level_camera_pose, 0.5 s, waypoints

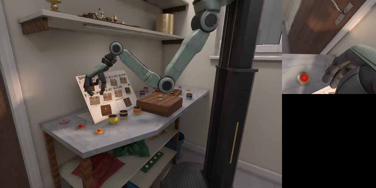R -248 214 806, 1 100 1, -99 2 -15, 32, tips 20 31 149, 31 82 150, 8 81 150, -13 48 80. Base. Camera 402, 0 27 96, 100 0 0
R438553452501600501401502485032t500500500i500500500m500500500r500500500 B500500500

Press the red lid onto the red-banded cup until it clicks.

R417579439500600500403500478032t500499500i500499500r500500499
